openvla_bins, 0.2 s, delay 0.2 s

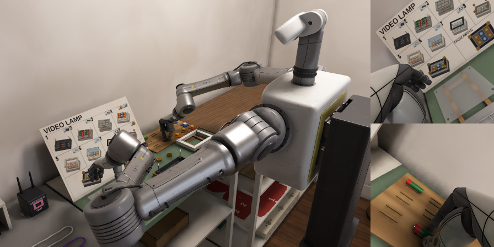R -92 68 1656, -1 89 45, -78 -29 56, 1, tips 16 36 134, 17 60 135, 7 47 77, -11 43 69. L -259 211 1148, -1 89 45, 78 29 -56, 104, tips 8 17 129, 25 -119 131, 6 -119 132, -11 -120 128. Base. Camera 830, 1 -89 -45

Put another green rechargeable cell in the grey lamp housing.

128 125 126 128 128 128 1 128 128 128 128 128 128 128 128 127 128 128 126 128 128 128 128 128 128 255 128 128 128 128 128 128 128 128 128 128 128 128 128 128 128
